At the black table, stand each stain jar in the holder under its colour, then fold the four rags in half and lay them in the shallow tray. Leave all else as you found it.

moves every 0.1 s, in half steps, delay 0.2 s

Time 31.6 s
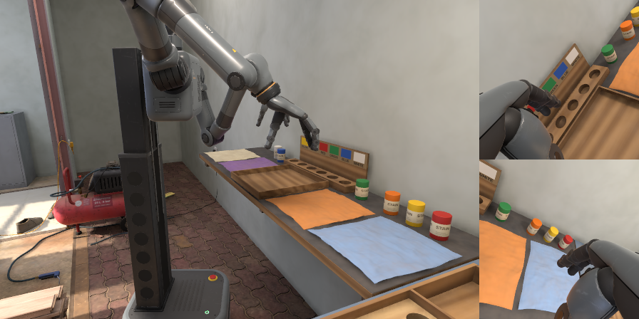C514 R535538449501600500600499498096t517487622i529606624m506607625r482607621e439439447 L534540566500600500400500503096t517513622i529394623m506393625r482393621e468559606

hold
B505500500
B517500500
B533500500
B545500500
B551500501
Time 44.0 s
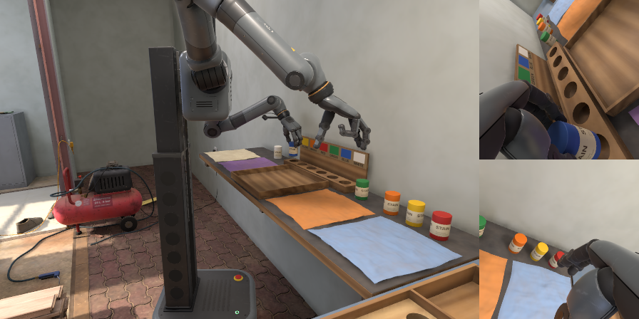C514 R568538448501600500600499498096t517487622i529606623m506607625r487540567e472439446 L568572615523597512455499589036t517482624i526428625m506429624r486458556e466554641

L527500430
L527498430
L527500430
L528500429
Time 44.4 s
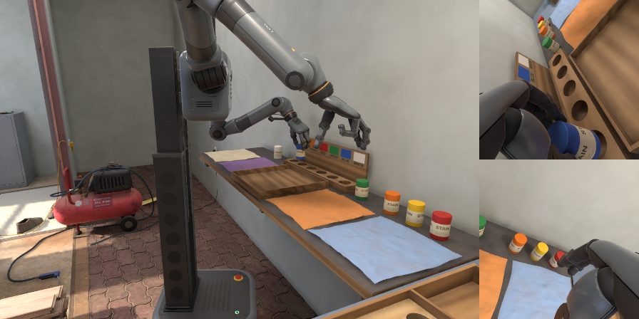C514 R568538448501600500600499498096t517487622i529606623m506607625r487540567e472439446 L574572600523597512455499589036t517482624i526428625m506429624r486458556e475557636

L528500429e542508466
L529498431e542506461
L529498431
L528498429
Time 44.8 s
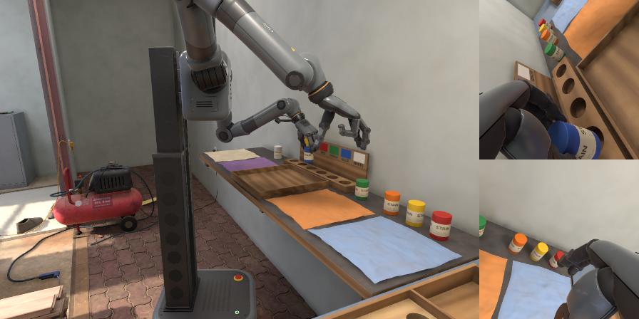C514 R568538448501600500600499498096t517487622i529606623m506607625r487540567e472439446 L580573584523597512455499589036t517482624i526428625m506429624r486458556e485559630

L527500430
L527500430e546496475
L528500429e551490489
L530506432e549488486
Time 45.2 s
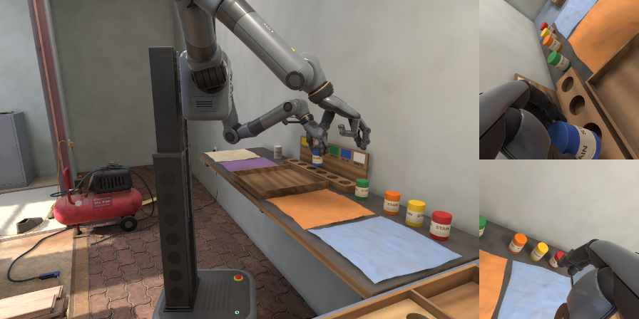C514 R568538448501600500600499498096t517487622i529606623m506607625r487540567e472439446 L586572569523597512454499589036t517482624i526428625m506429624r486458556e494559623

L532516438e547484489
L529520447e541484495
L521516466e525490496
L510508482
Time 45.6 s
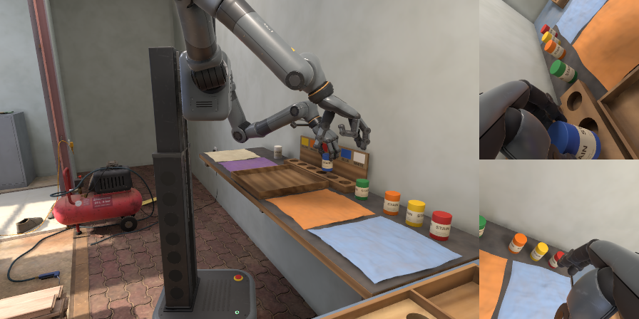C514 R568538448501600500600499498096t517487622i529606623m506607625r487540567e472439446 L593574554523597513454499589036t517482624i526428625m506429624r486458556e506556619

hold
hold
hold
L500500500
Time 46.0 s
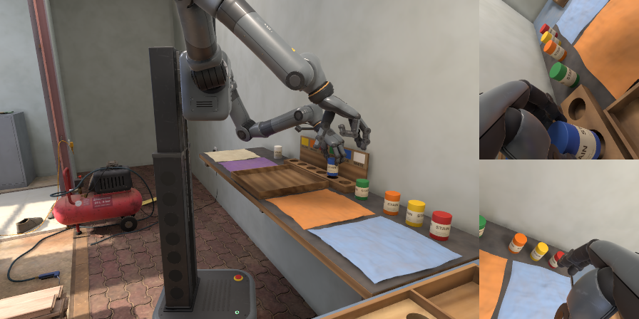C514 R568538448501600500600499498096t517487622i529606623m506607625r487540567e472439446 L596577549523597513454499589036t517482624i526428625m506429624r486458556e509555618

L501502498
L501506498499500502500
L503508499t503480496m500508498
L503508499499500502500
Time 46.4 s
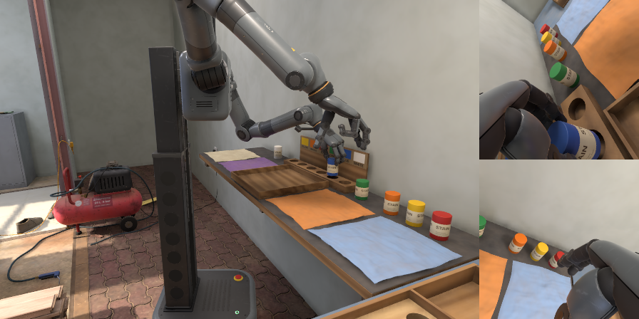C514 R568538448501600500600499498096t517487622i529606623m506607625r487540567e472439446 L596577549523597512454499589036t517482624i526428625m506429624r486458556e509555618

L501506498
hold
L500500500
hold
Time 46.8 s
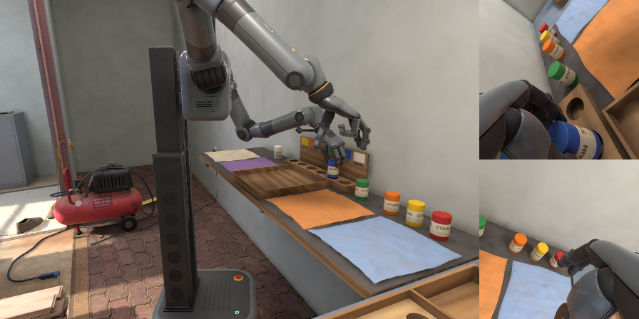C514 R568538448501600500600499498096t517487622i529606623m506607625r487540567e472439446 L596579549522597512454499589036t517482624i526428625m506429624r486458556e510555618

hold
L499500502
L499504502
L500508500
L500510500
L500510500
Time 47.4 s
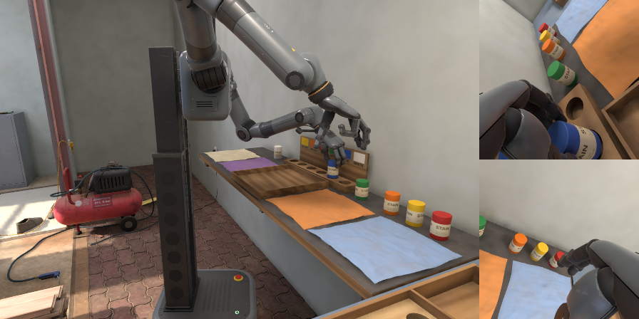C514 R568538448501600500600499498096t517487622i529606623m506607625r487540567e472439446 L596579549522597512454499589036t517482624i526428625m506429624r486458556e509555618

L499510502
L499510502
L500510500
L500510500
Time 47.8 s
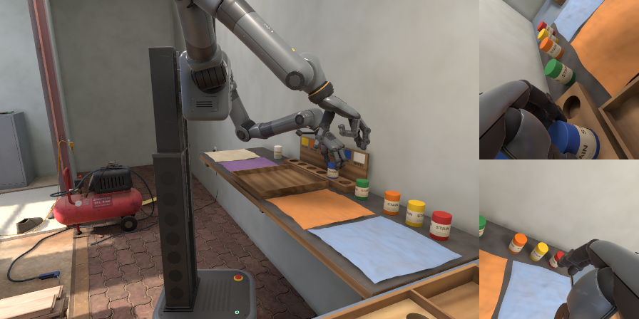C514 R568538448501600500600499498096t517487622i529606623m506607625r487540567e472439446 L596582549522597512454499589036t517482624i526428625m506429624r486458556e509555618

L500510500
L500508500
hold
hold
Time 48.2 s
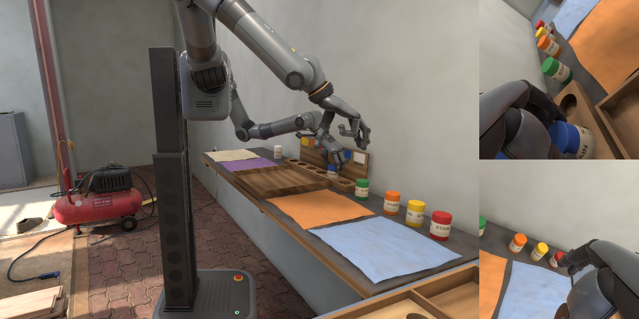C514 R568538448501600500600499498096t517487622i529606623m506607625r487540567e472439446 L596584549522597512454499589036t517482624i526428625m506429625r486458556e508555618

L500502500t501485497i499508498m500506498
Lt500495500i500503500m500502500
Lt500501500i500499500m500499500
Lt500501500i500499500m500499500
Lt500501500i500498500m500498500
Lt500502500i500498500m500497500
L499500502t500505500i501493500m500492500r500501502
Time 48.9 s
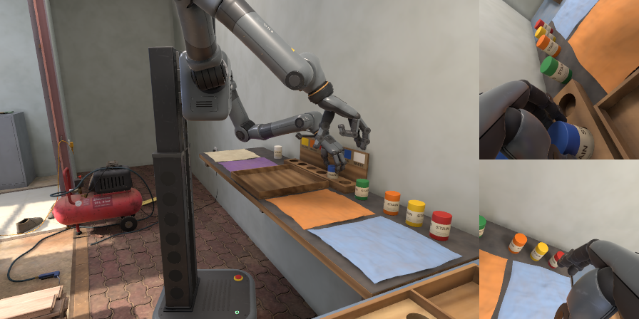C514 R568538448501600500600499498096t517487622i529606623m506607625r487540567e472439446 L596585549522597512454500589040t517484624i526426625m506428625r486458556e508555618

Lt500510500i501489500m500488500r500501505
Li501489500m500488500r500500506
Lr500501506
Lt500502500r500501505
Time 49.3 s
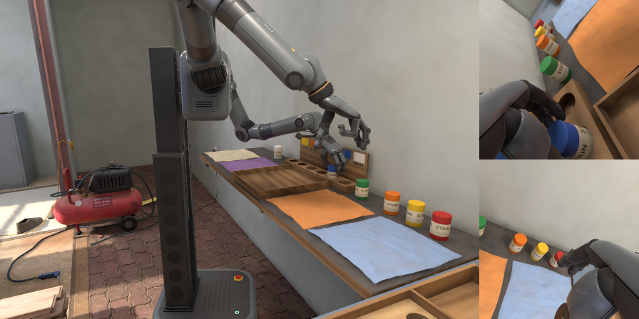C514 R568538448501600500600499498096t517487622i529606623m506607625r487540567e472439446 L596585549522597512454499589055t517490624i527418625m506418625r487459559e508556618

Lr500501504
hold
hold
L498482499r500500501
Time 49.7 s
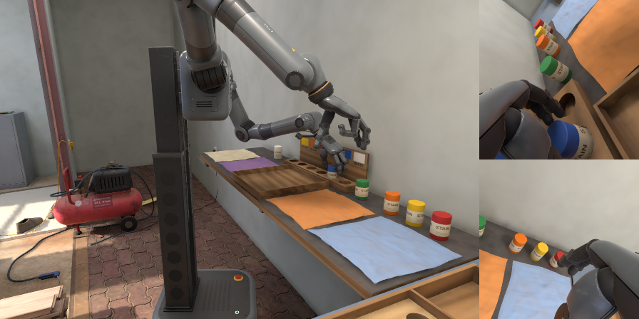C514 R568538448501600500600499498096t517487622i529606623m506607625r487540567e472439446 L596585549522597512454499589064t517494624i527413625m506413625r487460566e508556618

L496464503
L485454519499502497500
L471456537
L465470556
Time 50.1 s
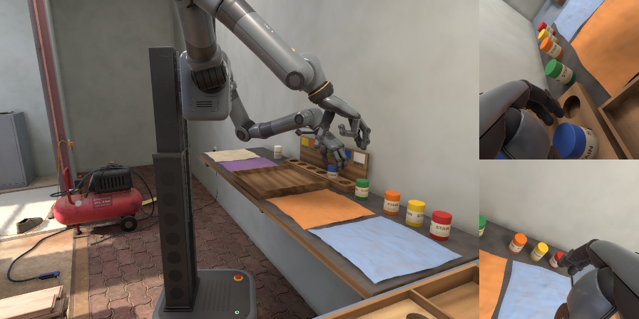C514 R568538448501600500600499498096t517487622i529606623m506607625r487540567e472439446 L596580550522597512455500589064t517494624i527413625m506413625r487460567e509555618

L465486572
L464496578
L468498578
L469500577e448500540
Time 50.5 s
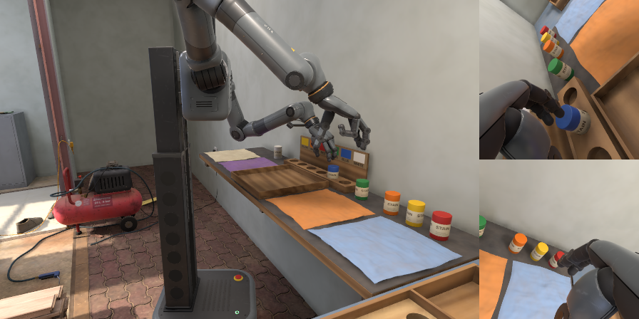C514 R568538448501600500600499499096t517487622i529606623m506607625r487540567e472439446 L588574563523597511455501589064t517494624i527413625m506413625r487460567e502556627

L468502578
L470500579
L470500579
L470500579
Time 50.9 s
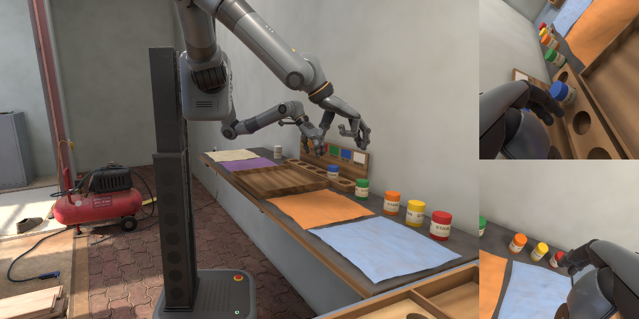C514 R568538448501600500600499499096t517487622i529606623m506607625r487540567e472439446 L581574580523597511455501589064t517494624i527413625m506413625r487460567e490556637

L470500579503498499500
L470500579
L467500580e445482525
L468500578
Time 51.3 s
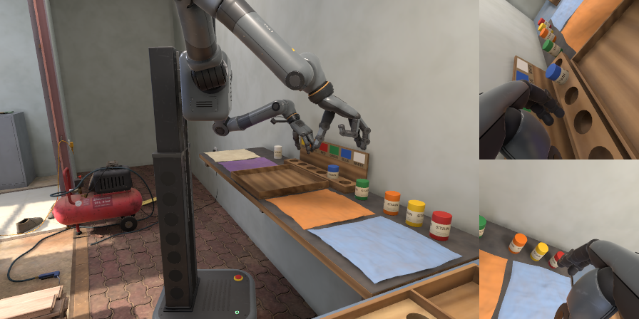C514 R568538448501600500600499499096t517487622i529606623m506607625r487540567e472439446 L575574597524597512455500589064t517494624i527413625m506413625r487460567e478552646

L470500579
L472502580
L470502579
L470500579e458480511
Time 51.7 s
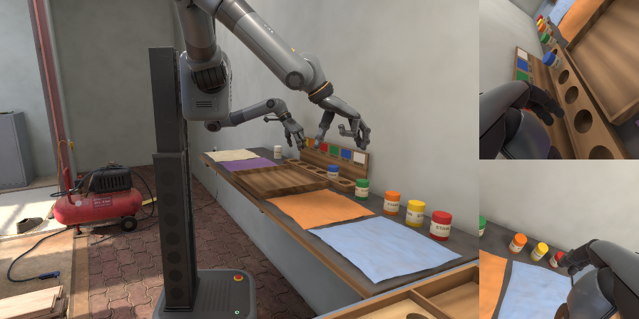C514 R568538448501600500600499499096t517487622i529606623m506607625r487540567e472439446 L568574615524597511455500589064t517494624i527413625m506413625r487460567e466548652

L470500579e462482507
L470500579e465482506
L471500582
L472502580
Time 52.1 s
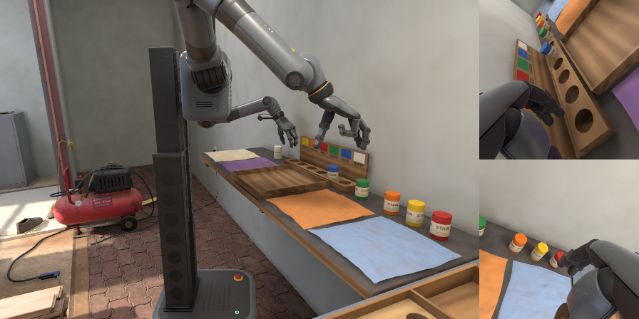C514 R568538448501600500600499498096t517487622i529606623m506607625r487540567e472439446 L562575632523597511455501589064t517494624i527413625m506413625r487460567e456543655

L472504580
L476510581
L483518577
L489516558
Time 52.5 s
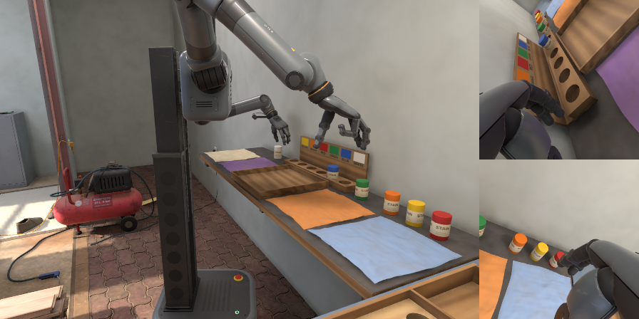C514 R568538448501600500600499499096t517487622i529606623m506607625r487540567e472439446 L555575650523597511455501589064t517494624i527413625m506413625r487460567e450539656

L492510535
L496504516
hold
hold
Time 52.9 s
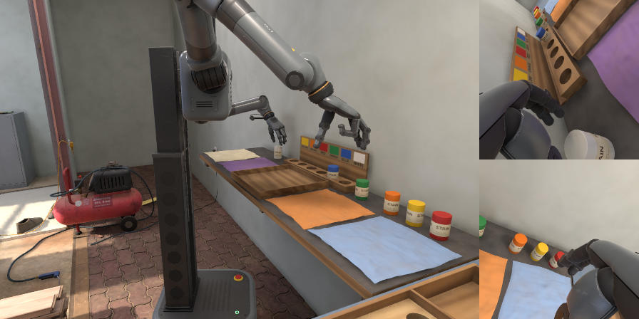C514 R568538449501600500600499499096t517487622i529606623m506607625r487540567e472439446 L553578661523597511455501589064t517494624i527413625m506413625r487460567e449537657

hold
L502506501
L504514502
L504522502
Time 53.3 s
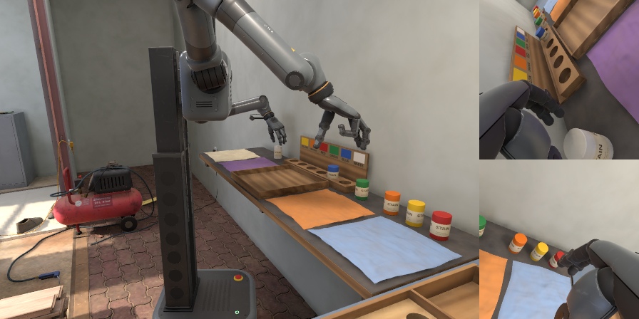C514 R568538448501600500600499498096t517487622i529606623m506607625r487540567e472439446 L553578661523597511455500589064t517494624i527413625m506413625r487460567e449537657

L502526501502498501500
L502528501
L500528500
L499520502
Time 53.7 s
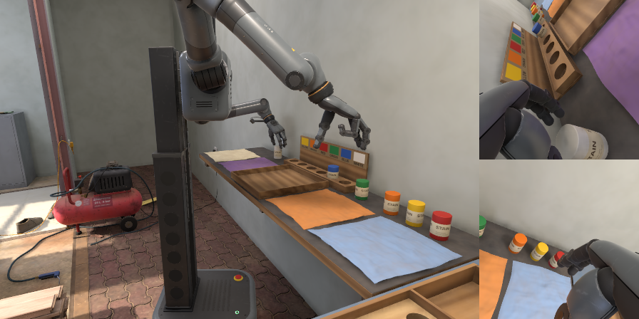C514 R568538448501600500600499498096t517487622i529606623m506607625r487540567e472439446 L554583661522597512454500589064t517494624i527413625m506413625r487460567e450538657

L500512500
hold
L500502500
hold
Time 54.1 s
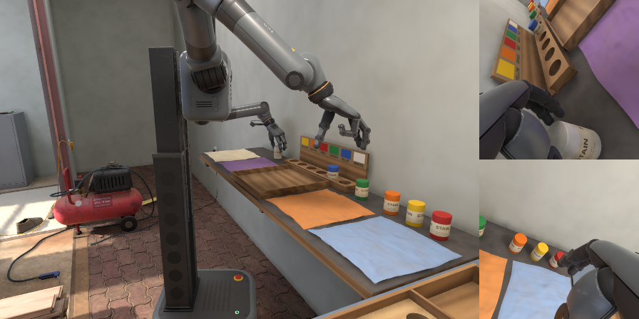C514 R568538448501600500600499498096t517487622i529606623m506607625r487540567e472439446 L554587661523597512454500589064t517494624i527413625m506413625r487460567e450539656

hold
Lt500498500i500502500m500503500
Lt500496500i500504500m500505500
Lm500505500
Lt500496500i500504500m500505500
Lt500496500i500504500m500505500
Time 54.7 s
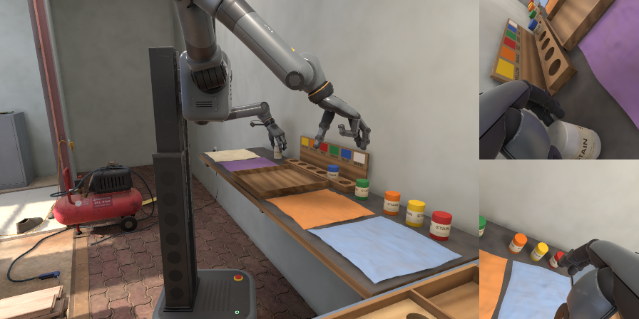C514 R568538448501600500600499498096t517487622i529606623m506607625r487540567e472439446 L554587661523597512454500589059t517492624i527416625m506416625r487460567e450539656

Lt500496500i500504500m500505500
Lt500496500i500505500m500505500
Lt500496500i500505500m500505500
Lt500496500i499505500m500505500
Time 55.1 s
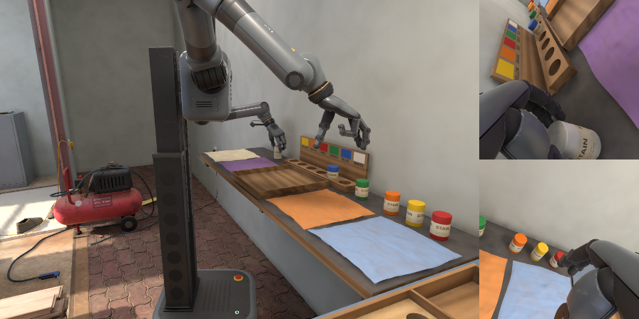C514 R568538448501600500600499498096t517487622i529606623m506607625r487540567e472439446 L554587661523597512454499589050t517487624i527420625m506422625r487460567e450539656

Lt500496500i499506500m500505500
Lt500496500i499506500m500505500
Lt500495500i499506500m500502500
Lt500494499i500503499m500503499r500500499
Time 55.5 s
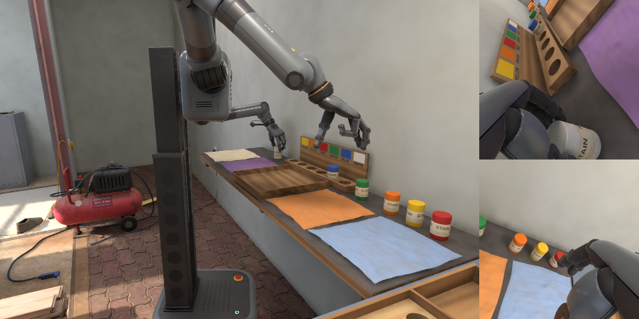C514 R568538448501600500600499498096t517487622i529606623m506607625r487540567e472439446 L554587661523597512454500589040t517483624i526426625m506428625r487460567e450539656

Lt501486498i500505499m500505498r500500497
Lt502480496i499508498m500508497
Lr500500497
Lt501480496i499511498m500510497r500500497
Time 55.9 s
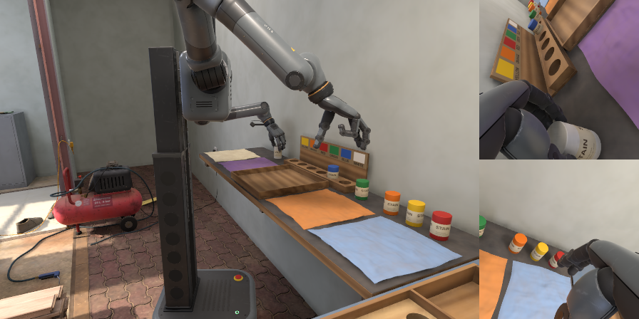C514 R568538448501600500600499498096t517487622i529606623m506607625r487540567e472439446 L554587661523597512454499589037t517482624i526428625m506429625r487459565e450539656

Lr500500497
Lr500500497
Lt502480496r500500497
hold
L500496500r500499497
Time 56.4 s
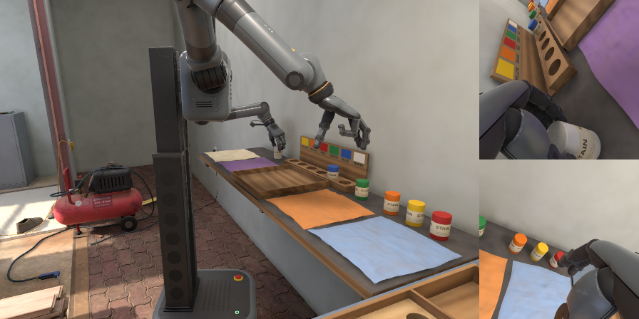C514 R568538448501600500600499498096t517487622i529606623m506607625r487540567e472439446 L554587661523597512454499589036t516482624i526428625m506429625r487459561e450539656

L498480499
L498462495501500498500
L501444482
L502434467498502499500r500499499
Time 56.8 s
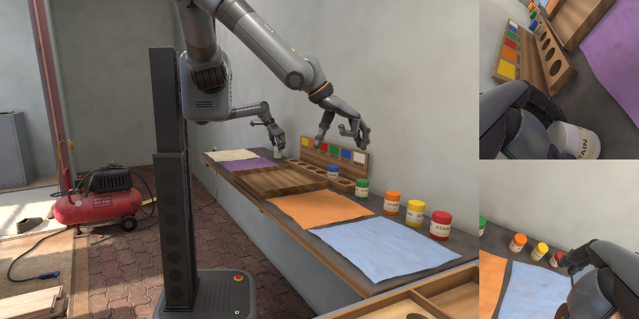C514 R568538448501600500600499498096t517487622i529606623m506607625r487540567e472439446 L554586661522597512454499589036t516481624i526428625m506429625r487459558e450539656

L510448444
L520468426e512510495
L525478418
L527482417
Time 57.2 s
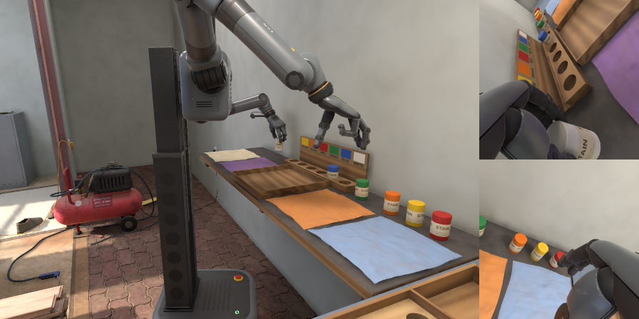C514 R568538448501600500600499499096t517487622i529606623m506607625r487540567e472439446 L555574654523597512455500589036t516482624i526428625m506429625r486458557e449537657

L527486417500498500500
L527486417498496499500
L529486418498494499500
L529486418500494500500
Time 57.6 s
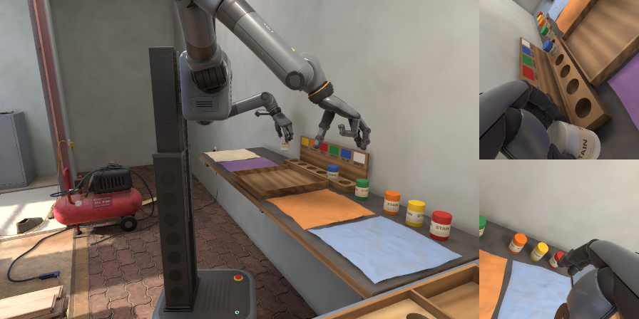C514 R568538448501600500600499498096t517487622i529606623m506607625r487540567e472439446 L561570634523597512454500589036t516482624i526428625m506429625r486458556e456541657

L530488416500494500500e548524487
L530488416498494499500e551528482
L530488416498496499500e555526482
L529488418500496500500t503480496e558524482
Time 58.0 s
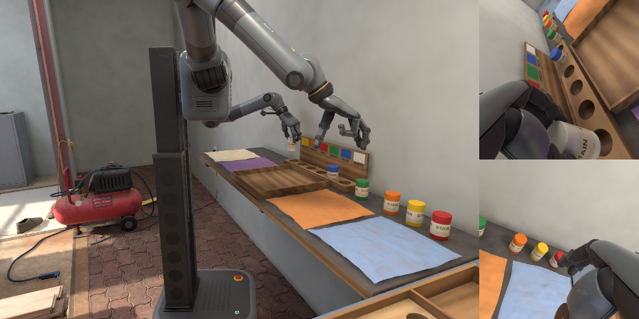C514 R568538448501600500600499498096t517487622i529606623m506607625r487540567e472439446 L566567618522597514450499587036t516482624i526428625m506429625r486458556e464544656

L529490418500494500500e562522475
L530492416498494499500e563520468
L532492417498496499500e563520464
L531492419498496499500
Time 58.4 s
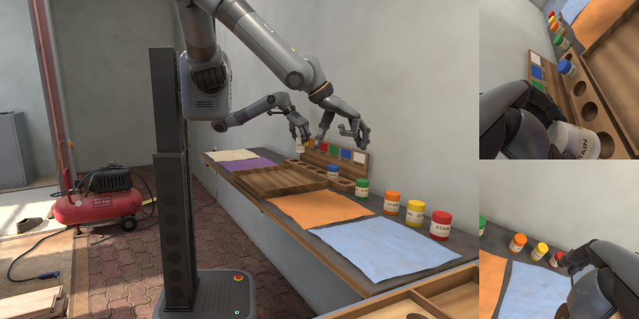C514 R568538448501600500600499498096t517487622i529606623m506607625r487540567e472439446 L573565600522597515446499584036t517482624i526428625m506429625r486458556e478549651

L531492419500494500500
L529494418500494500500
L532496417498496499500
L532496417498496499500
